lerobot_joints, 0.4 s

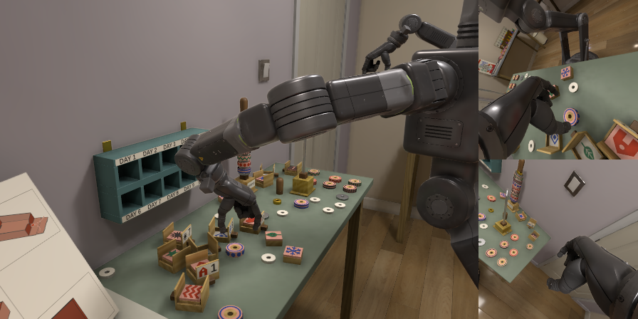R joints 109 76 -78 109 100 -80 7, 421 -321 404, 0 0 -100, 87 50 0, 35, tips 15 13 124, 15 81 126, 6 43 74, -10 40 66, -22 39 59. L joints 67 86 -91 83 125 -83 -136, 285 491 87, 12 -6 -99, 50 87 1, 44, tips 15 -6 124, 15 -87 125, 6 -43 74, -10 -40 66, -22 -39 60. Torso joints 308. Base. Camera -317 993 499, 73 -61 -29, -64 -77 -1
{"right_j1.pos": 109.4, "right_j2.pos": 75.5, "right_j3.pos": -77.6, "right_j4.pos": 109.1, "right_j5.pos": 100.4, "right_j6.pos": -79.6, "right_j7.pos": 7.0, "right_grip.pos": 36, "right_thumb_x.pos": 15.1, "right_thumb_y.pos": 12.6, "right_thumb_z.pos": 124.2, "right_index_x.pos": 14.7, "right_index_y.pos": 80.8, "right_index_z.pos": 125.5, "right_middle_x.pos": 6.4, "right_middle_y.pos": 43.4, "right_middle_z.pos": 73.8, "right_ring_x.pos": -9.6, "right_ring_y.pos": 39.9, "right_ring_z.pos": 65.7, "right_little_x.pos": -21.7, "right_little_y.pos": 39.1, "right_little_z.pos": 59.0, "left_j1.pos": 67.4, "left_j2.pos": 86.5, "left_j3.pos": -90.7, "left_j4.pos": 83.4, "left_j5.pos": 125.4, "left_j6.pos": -83.1, "left_j7.pos": -135.5, "left_grip.pos": 46, "left_thumb_x.pos": 14.8, "left_thumb_y.pos": -6.3, "left_thumb_z.pos": 124.4, "left_index_x.pos": 15.1, "left_index_y.pos": -87.2, "left_index_z.pos": 125.4, "left_middle_x.pos": 6.1, "left_middle_y.pos": -43.4, "left_middle_z.pos": 73.9, "left_ring_x.pos": -9.8, "left_ring_y.pos": -40.3, "left_ring_z.pos": 65.6, "left_little_x.pos": -21.7, "left_little_y.pos": -38.7, "left_little_z.pos": 59.9, "t1.pos": 307.6, "forward.pos": 0.0, "left.pos": 0.0, "turn_left.pos": 0.0}

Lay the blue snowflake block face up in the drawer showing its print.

{"right_j1.pos": 109.4, "right_j2.pos": 75.5, "right_j3.pos": -77.6, "right_j4.pos": 109.1, "right_j5.pos": 100.4, "right_j6.pos": -79.6, "right_j7.pos": 7.0, "right_grip.pos": 37, "right_thumb_x.pos": 14.4, "right_thumb_y.pos": 12.1, "right_thumb_z.pos": 124.2, "right_index_x.pos": 14.7, "right_index_y.pos": 81.0, "right_index_z.pos": 125.6, "right_middle_x.pos": 6.5, "right_middle_y.pos": 44.0, "right_middle_z.pos": 73.1, "right_ring_x.pos": -9.6, "right_ring_y.pos": 40.1, "right_ring_z.pos": 65.5, "right_little_x.pos": -21.3, "right_little_y.pos": 38.8, "right_little_z.pos": 58.5, "left_j1.pos": 63.7, "left_j2.pos": 92.7, "left_j3.pos": -92.3, "left_j4.pos": 100.3, "left_j5.pos": 123.0, "left_j6.pos": -77.7, "left_j7.pos": -145.2, "left_grip.pos": 46, "left_thumb_x.pos": 14.8, "left_thumb_y.pos": -6.6, "left_thumb_z.pos": 124.4, "left_index_x.pos": 15.2, "left_index_y.pos": -88.1, "left_index_z.pos": 125.4, "left_middle_x.pos": 6.1, "left_middle_y.pos": -43.9, "left_middle_z.pos": 73.1, "left_ring_x.pos": -9.8, "left_ring_y.pos": -40.3, "left_ring_z.pos": 65.6, "left_little_x.pos": -21.5, "left_little_y.pos": -38.6, "left_little_z.pos": 59.9, "t1.pos": 307.6, "forward.pos": 0.0, "left.pos": 0.0, "turn_left.pos": 0.0}
